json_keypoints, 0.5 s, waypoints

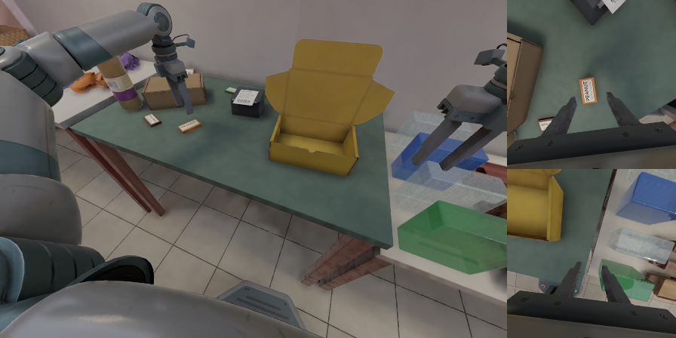R 531 -297 155, 0 0 -100, 1 -100 0, 49. L 651 465 102, 0 -2 -100, -52 -85 2, 74. Base. Head 17 49. Camera 129 23 466, 62 19 -76, 30 -96 0
{"right": {"points": [531.2, -297.2, 275.5, 530.5, -262.3, 155.5, 531.5, -331.8, 155.4]}, "left": {"points": [651.7, 468.0, 221.7, 626.7, 425.1, 102.7, 675.6, 505.2, 100.7]}, "base": [0.0, 0.0, 0.000], "head": [0.301, 0.859]}

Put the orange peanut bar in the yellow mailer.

{"right": {"points": [531.9, -296.7, 274.7, 530.9, -262.0, 154.7, 531.9, -331.4, 154.8]}, "left": {"points": [652.0, 471.5, 190.5, 627.3, 432.3, 70.3, 677.1, 511.8, 70.7]}, "base": [0.0, 0.1, 0.000]}
